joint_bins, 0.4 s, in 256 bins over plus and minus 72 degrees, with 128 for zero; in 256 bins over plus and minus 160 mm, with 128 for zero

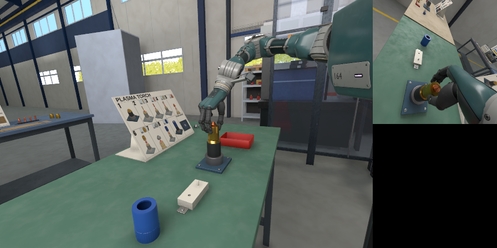R joints 107 57 -123 128 65 -37 35, 440 -83 1002, 0 0 -100, 67 74 0, 31, tips 15 24 124, 24 70 126, 6 71 126, -10 43 56, -22 42 51. Torso joints 758. Base. Camera 395 530 1176, 22 -94 -24, -97 -21 -6

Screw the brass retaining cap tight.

112 123 146 137 100 90 189 44 128 126 129 128 128 128 128 129 128 128 128 128 128 128 128 127 128 128 128
